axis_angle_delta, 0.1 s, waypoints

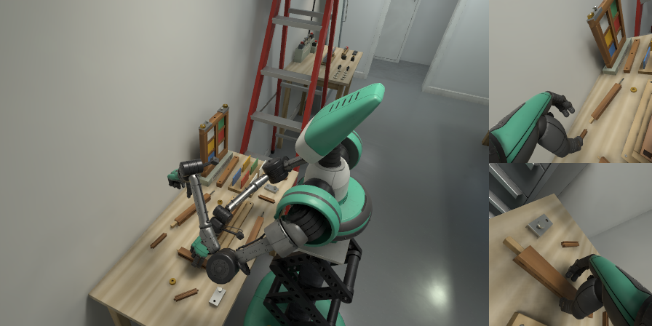R 398 244 38, 26 -2 -96, 5 100 -1, 39, tips 15 20 124, 23 74 126, 6 74 125, -10 41 66, -21 40 60. L 518 157 300, 0 0 -100, -87 49 0, 47, tips 15 -16 124, 24 -77 125, 6 -78 125, -10 -40 66, -21 -39 60. Base. Camera -33 886 1158, 30 -72 -62, -90 -43 5

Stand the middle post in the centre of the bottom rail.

right position: 0.0 0.1 -1.7; rotation: -0.33 0.79 -0.52 0.8; gripper: 3.9; thumb: 0.0 0.0 0.0; ring: 0.0 0.0 -0.1; little: -0.1 0.0 0.0
left position: 0.0 0.0 0.0; rotation: -0.13 -0.99 -0.05 0.5; gripper: 4.6; thumb: 0.1 -0.2 0.0; index: 0.0 0.1 0.0; middle: 0.0 0.0 0.0; little: 0.0 0.0 0.0
base: 0.0 0.0 0.0
